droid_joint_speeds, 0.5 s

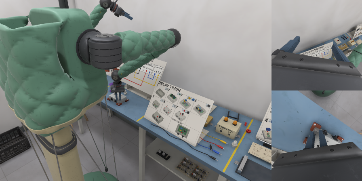R joints 88 1 -131 112 -111 53 -104, 466 143 54, 0 0 -100, -67 74 0, 16. L joints 50 47 -18 128 -118 83 16, 728 245 656, 74 -45 -51, -56 -82 -9, 110. Torso joints 870. Base. Camera -373 -815 840, 65 59 -49, 67 -74 -1

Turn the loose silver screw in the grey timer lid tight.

[0.20, -0.19, -0.20, 0.00, 0.10, -0.29, -1.73, 0.86, 0.00, 0.00, 0.00, 0.00, 0.00, 0.00, 0.00, 0.00, -0.001, 0.000, 0.000, 0.000]
